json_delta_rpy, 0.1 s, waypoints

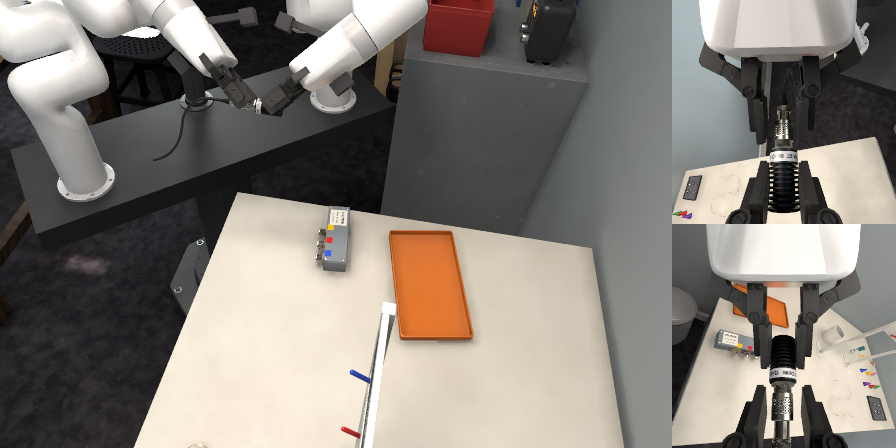R 364 -46 293, 80 29 -53, 60 -49 64, 29. L 407 7 291, -12 -84 -53, -58 49 -65, 24. Camera 1081 -305 856, -53 35 -77, 51 86 4

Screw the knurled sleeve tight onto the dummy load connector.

{"right": {"position": {"x": 8.8, "y": -7.8, "z": 1.3}, "rotation": {"roll": 32.0, "pitch": 32.7, "yaw": 8.6}, "grip": 0.00}, "left": {"position": {"x": -0.5, "y": 0.3, "z": 0.1}, "rotation": {"roll": 0.2, "pitch": 0.4, "yaw": 0.2}, "grip": 0.00}}
